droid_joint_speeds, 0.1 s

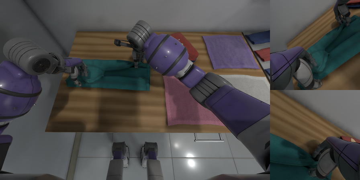R joints 70 12 -54 89 21 -94 61, 526 -10 783, -25 4 -97, 95 -17 -25, 34, tips 15 23 124, 21 71 125, 3 72 125, -13 71 122. L joints 33 46 -12 132 38 -92 31, 399 235 836, -20 2 -98, -97 10 20, 42, tips 14 -19 124, 21 -75 125, 4 -75 125, -12 -76 122. Torso joints 405. Base. Head 0 66. Camera 155 0 1261, 41 0 -91, 0 -100 0

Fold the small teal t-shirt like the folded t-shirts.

[-0.02, 0.01, -0.01, 0.04, -0.01, -0.02, 0.02, 0.71, 0.010, 0.030, 0.000, 0.000, 0.000, 0.000, 0.000, 0.000, 0.000, 0.000, -0.040, 0.000, 0.00, 0.00, 0.00, 0.00, 0.00, 0.00, 0.00, 0.57, 0.000, 0.000, 0.000, 0.000, 0.000, 0.000, 0.000, 0.000, 0.000, 0.000, 0.000, 0.000, 0.000, 0.000, 0.000, 0.00, 0.00, 0.00]
